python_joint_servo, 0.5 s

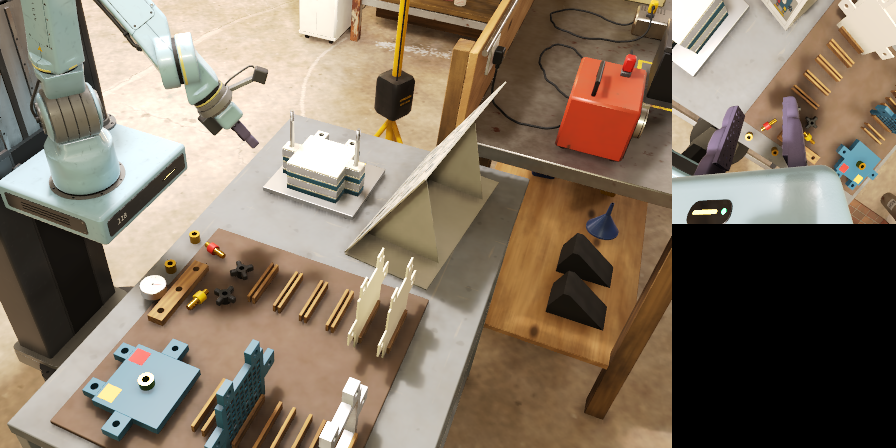R joints 36 5 27 123 32 32 75, 509 -16 281, 53 25 -81, 74 -61 29, 42. Torso joints 541. Base. Camera 1027 -869 962, -28 69 -66, 91 40 4
arm.servo_j([0.620, 0.096, 0.464, 2.141, 0.552, 0.563, 1.311])
arm.gripper.move(0.042)
torso.move(0.541)
base.move(0.000, 0.000, 0.000)

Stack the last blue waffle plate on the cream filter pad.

arm.servo_j([0.981, 0.327, 0.578, 2.126, 1.306, 0.523, 0.578])
